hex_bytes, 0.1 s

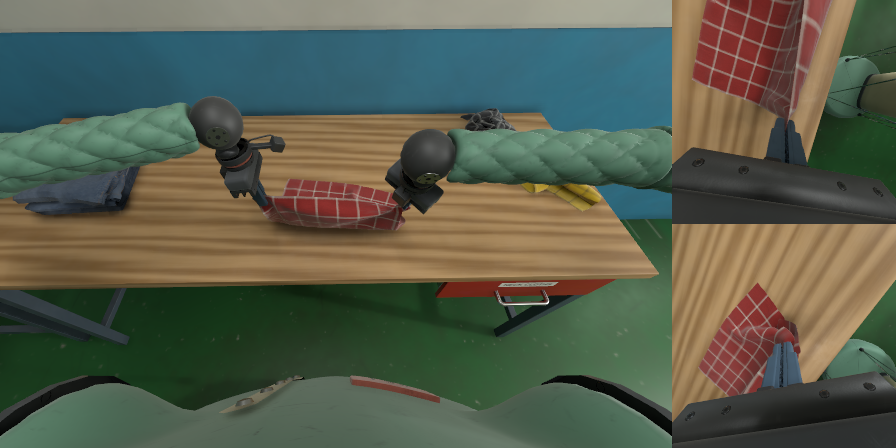R 163 520 428, 5 95 31, 68 19 -71, 2. L -172 510 430, 17 99 0, 1 0 -100, 2. Base. Head 0 54. Camera 1495, 0 82 58, 100 0 0

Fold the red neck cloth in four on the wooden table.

80F7F77FA7F47F57FFFFF8077DA7F07FA80381AFFF800800800800800
